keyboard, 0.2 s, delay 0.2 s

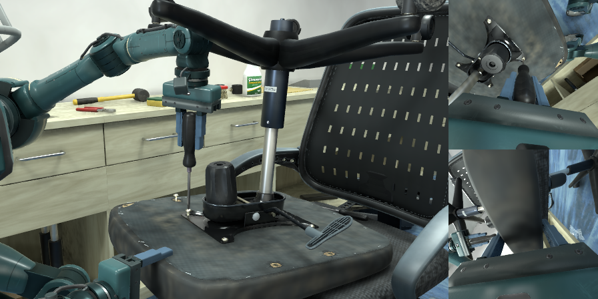R -109 379 686, 60 9 79, -8 100 -5, 73. L -71 184 885, -6 99 11, -92 -10 39, 30. Camera 988, 0 22 98, 100 1 0

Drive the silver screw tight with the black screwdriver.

R> x10 L> s1 k1 e24 j3 x29
